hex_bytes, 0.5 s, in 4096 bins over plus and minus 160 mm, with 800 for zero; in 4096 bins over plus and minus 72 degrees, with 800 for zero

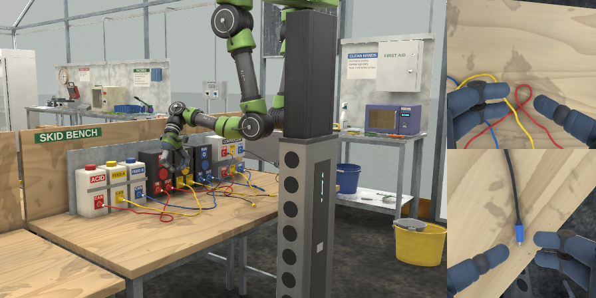R 422 489 2053, 7 100 -1, 100 -7 0, 25, tips 0 -21 130, 12 20 131, -12 20 131. L -178 343 1596, 19 97 -17, -66 0 -75, 24, tips 0 21 130, 12 -20 130, -12 -20 130. Base. Camera 546, 0 16 99, 100 0 0

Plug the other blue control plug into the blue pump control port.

8067DCA038027F0813CE88008008008008008008008008008007FC7FF800800800CF6800800800800800800800800800800800800
